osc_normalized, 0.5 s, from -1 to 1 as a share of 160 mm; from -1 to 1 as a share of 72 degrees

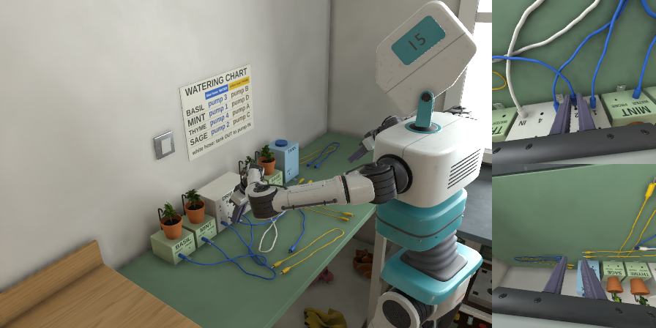R 476 -230 175, 67 0 -74, 0 100 0, 32. L 618 317 48, 40 10 -91, -22 98 1, 14. Base. Camera -502 1090 955, 72 -54 -44, -62 -78 -6

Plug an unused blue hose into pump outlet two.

[0.000, 0.000, 0.000, 0.000, 0.000, 0.000, 0.50, 0.127, 0.032, 0.006, 0.000, 0.000, 0.000, 1.00, 0.000, 0.000, 0.000]
